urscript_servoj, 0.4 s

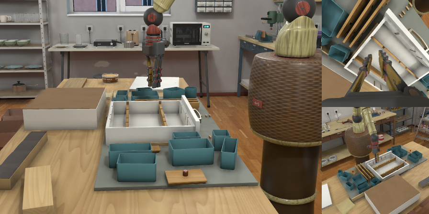R joints 29 26 33 86 1 35 -55, 545 -286 177, 0 0 -100, -43 90 0, 22. Torso joints 364. Base. Camera 1141 1200 509, -38 -89 -27, -92 39 0
servoj([0.5113, 0.4599, 0.5799, 1.4928, 0.0108, 0.6036, -0.9637])
rq_move(212)
set_torso([0.364])
set_base([0.000, 0.000, 0.0000])

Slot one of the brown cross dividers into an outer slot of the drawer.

servoj([0.6380, 0.3943, 0.6277, 1.5855, -0.0008, 0.5307, -0.7679])
